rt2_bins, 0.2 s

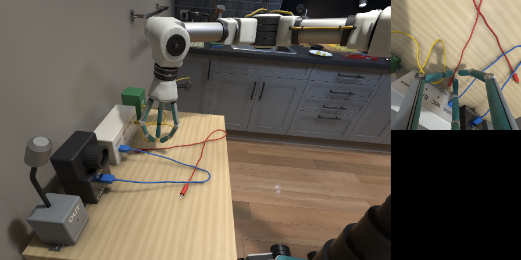R 649 -146 52, 14 1 -99, -26 97 -2, 16, tips 0 -14 199, 13 6 199, -13 7 199. Camera 481 338 445, 9 -81 -58, -99 -15 6

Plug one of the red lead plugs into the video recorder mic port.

0 117 122 123 126 143 141 231 128 128 128 128 128 128 128 128 128
